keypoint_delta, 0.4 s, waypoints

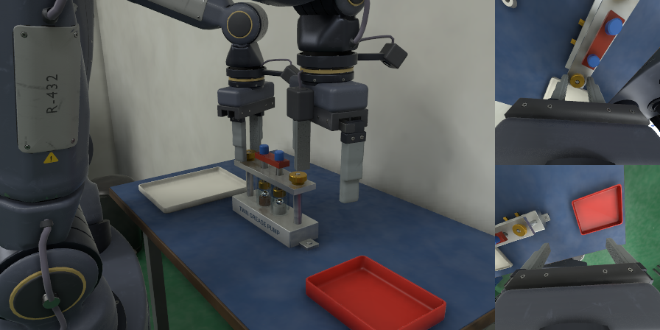R 90 204 543, 0 100 0, 34 0 -94, 110. L -6 249 798, -1 100 0, -59 0 -81, 36. Base. Camera 367, -1 33 94, 100 3 0

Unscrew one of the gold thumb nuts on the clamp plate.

R500499500 L500501500477500546523500452 B500500500
